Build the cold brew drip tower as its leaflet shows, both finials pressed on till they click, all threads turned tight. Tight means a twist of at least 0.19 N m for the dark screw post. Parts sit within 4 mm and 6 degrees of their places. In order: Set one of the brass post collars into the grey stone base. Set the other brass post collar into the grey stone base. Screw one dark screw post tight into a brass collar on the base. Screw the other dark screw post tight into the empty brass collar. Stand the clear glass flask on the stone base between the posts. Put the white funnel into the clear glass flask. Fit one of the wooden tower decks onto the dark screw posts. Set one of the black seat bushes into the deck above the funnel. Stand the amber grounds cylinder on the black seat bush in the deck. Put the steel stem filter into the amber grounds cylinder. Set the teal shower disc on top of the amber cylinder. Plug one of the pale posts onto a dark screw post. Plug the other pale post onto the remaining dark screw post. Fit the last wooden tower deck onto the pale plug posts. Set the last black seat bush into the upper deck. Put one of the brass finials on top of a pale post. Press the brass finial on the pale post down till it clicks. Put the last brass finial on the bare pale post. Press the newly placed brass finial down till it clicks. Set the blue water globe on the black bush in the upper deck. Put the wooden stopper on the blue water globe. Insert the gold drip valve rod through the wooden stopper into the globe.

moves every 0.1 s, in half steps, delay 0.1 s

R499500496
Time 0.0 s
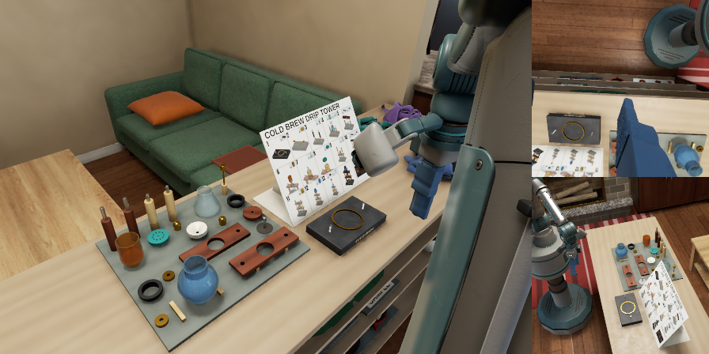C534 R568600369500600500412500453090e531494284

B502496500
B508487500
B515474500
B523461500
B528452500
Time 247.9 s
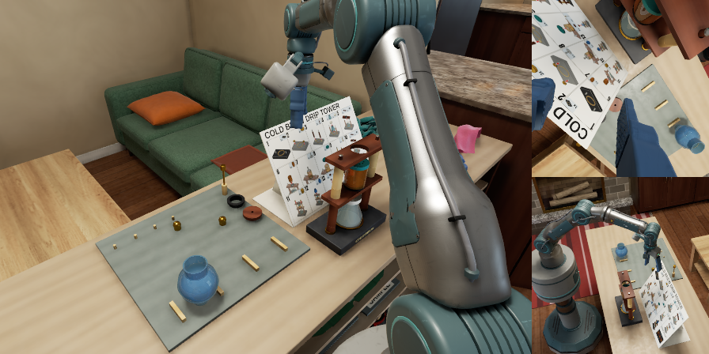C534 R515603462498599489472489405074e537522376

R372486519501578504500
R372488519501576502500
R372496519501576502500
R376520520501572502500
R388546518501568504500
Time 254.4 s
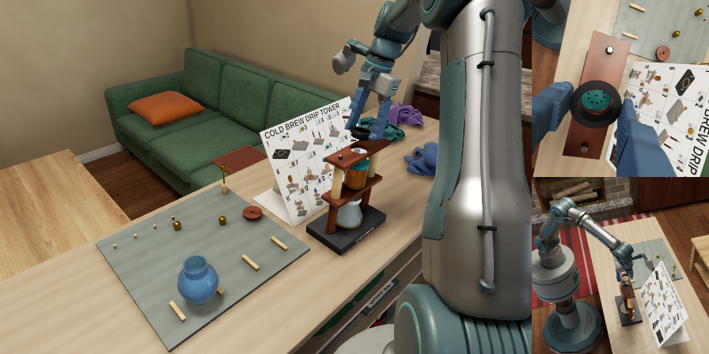C534 R554601452477597497436487576056e559509362

R499518496
R499504496
hold
hold
R499498498
R499502498
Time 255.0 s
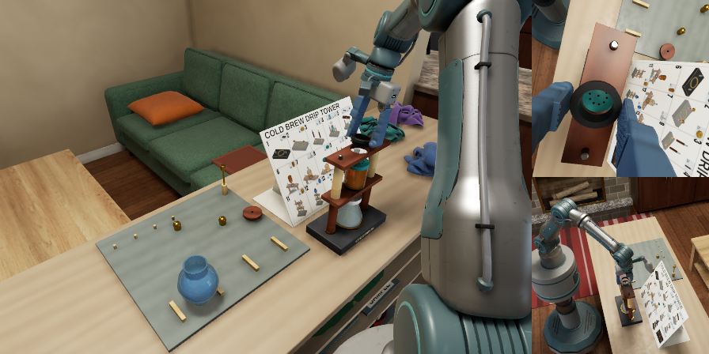C534 R554605452477597497436487576056e559510364

R498504501499500503500
R498504501
R500506500497500503500
R499508498
R499508498
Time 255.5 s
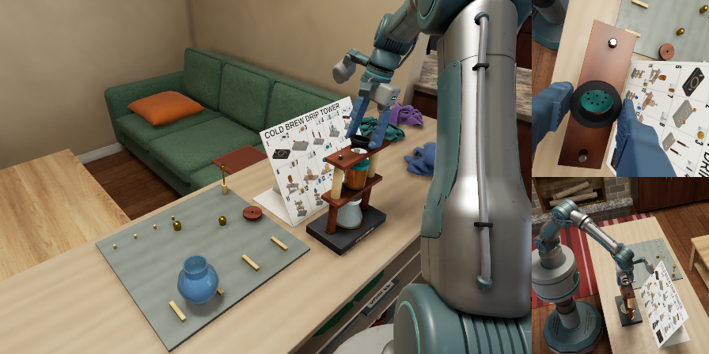C534 R554607452476597496436487576056e560511365

R499506498
R501504497
R501502497
R502502499
R502502499
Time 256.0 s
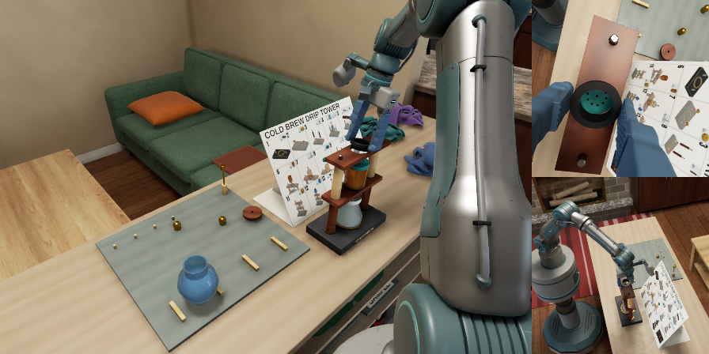C534 R555609453475597495436487576056e560512366

R501504497502500499500
R499504496505500496500
R499502496508500491500
R497500497511500488500
R496502495512500486500
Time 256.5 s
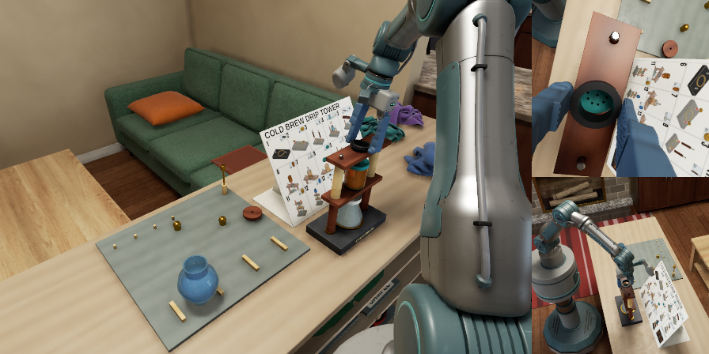C534 R555610453478598498436487575056e559511366

R496502495512500486500
R497500497511500488500
R499502498506500494500
R499502498
R499502498
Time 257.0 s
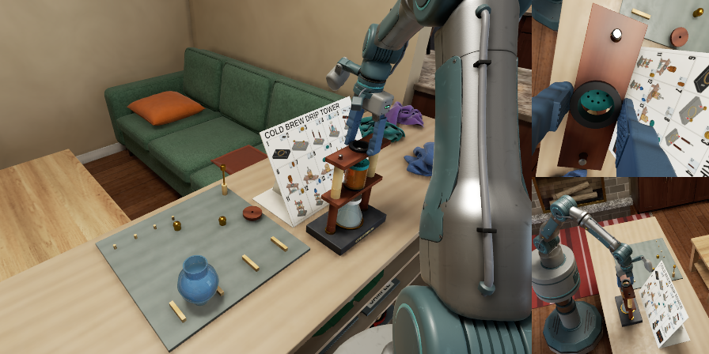C534 R554611453488599507434487574056e556507361

hold
R499502496
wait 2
R497500499
R498498501
hold
R499498498500500500511
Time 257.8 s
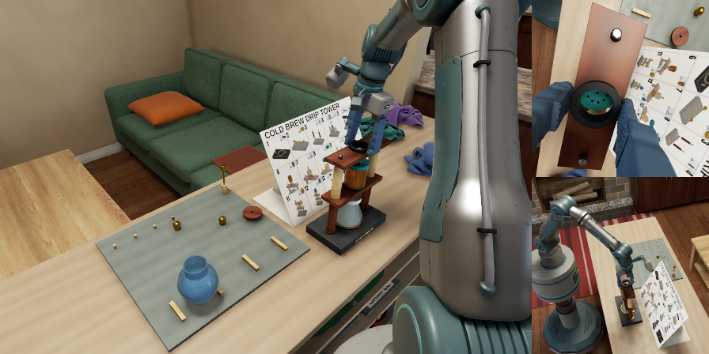C534 R554611453488599507434487574056e556508361

hold
hold
hold
R499496496
hold
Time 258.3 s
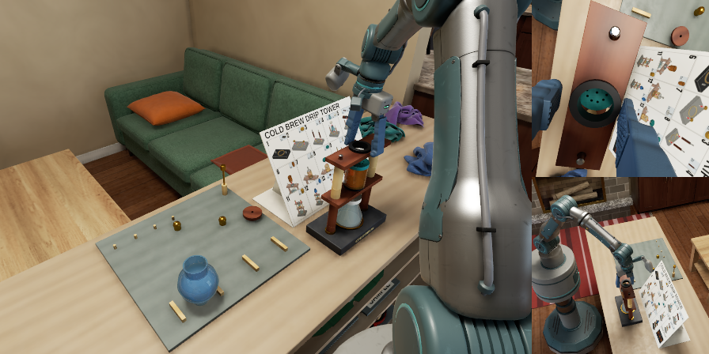C534 R554611453488599506434488574067e556508361

hold
R497494499
R498486501
R496468499
R491450497500500500470
R468444493499498498500
R441452491499494498500
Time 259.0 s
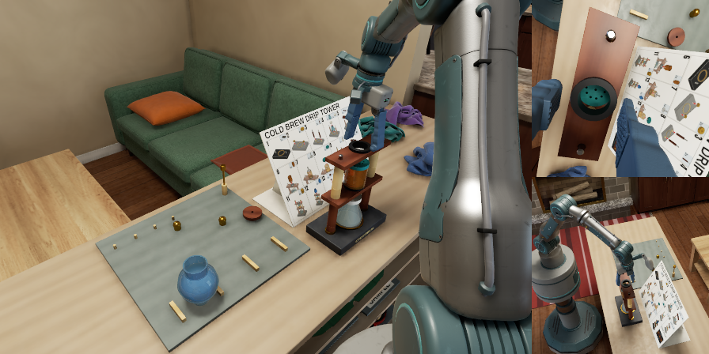C534 R554607453488599506434487574067e556507360

R405482490498488494500
R382512491498484494500
R371532488496480493500
R371536488496480493500
R372534488498480492500
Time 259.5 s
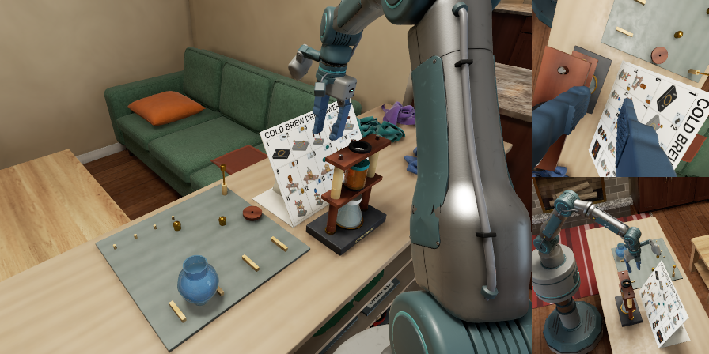C534 R530604452493600503426492567037e545507360

R371534488498480492500
R372534488498480494500
R371538488498484494500
R375544489
R379556490500496500500
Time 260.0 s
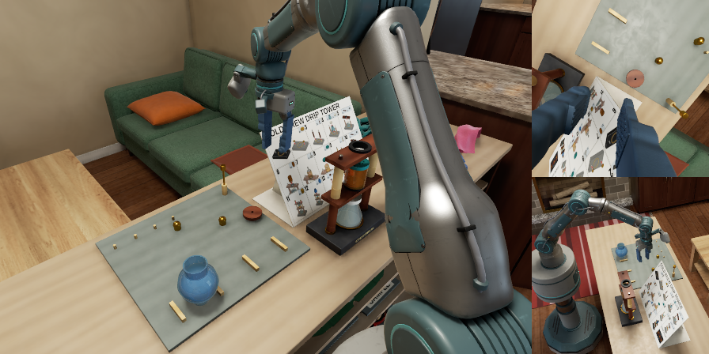C534 R497614450500600500416500554037e528515366

R393572492501498502500
R405588492
R422604493
R438614496
R457622497
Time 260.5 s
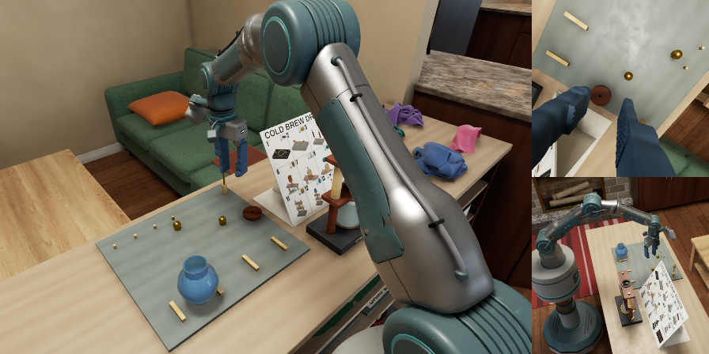C534 R470634449501600500414501552037e512529372

R472620498
R487608498
R494588500
R499564498
R502542499
